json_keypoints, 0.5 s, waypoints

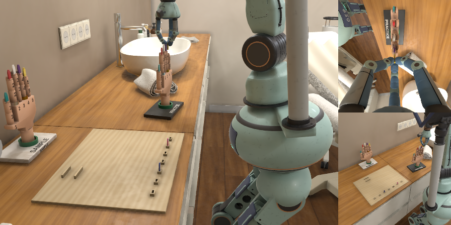R 312 -192 267, 0 0 -100, 75 -66 0, 1, tips 0 -9 146, 8 4 146, -7 4 146. Base. Camera 150 1108 482, 12 -93 -36, -99 -12 -1
{"arm": {"points": [311.6, -191.4, 387.4, 304.2, -184.6, 267.4, 319.8, -198.6, 267.4], "thumb": [0.0, -8.8, 146.0], "index": [7.9, 4.4, 146.4], "middle": [-6.7, 3.6, 146.1]}, "base": [0.0, 0.0, 0.000]}

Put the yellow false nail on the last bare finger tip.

{"arm": {"points": [310.6, -188.5, 375.0, 303.4, -186.1, 254.8, 318.5, -199.2, 255.3], "thumb": [0.0, -3.7, 143.1], "index": [2.3, -2.3, 142.5], "middle": [-4.4, 2.4, 145.1]}, "base": [0.1, 0.0, 0.000]}
